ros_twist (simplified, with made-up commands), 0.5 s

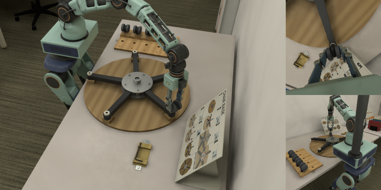R 635 -278 107, 3 -2 -100, 58 81 0, 47. Base. Camera 724 -1263 1116, -17 69 -70, 97 25 1

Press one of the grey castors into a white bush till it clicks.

twist: {linear: {x: -0.001, y: -0.001, z: -0.026}, angular: {x: 0.01, y: 0.00, z: 0.00}}
gripper: {position: 0.030}
cmd_vel: {linear: {x: 0.000, y: 0.000}, angular: {z: 0.000}}
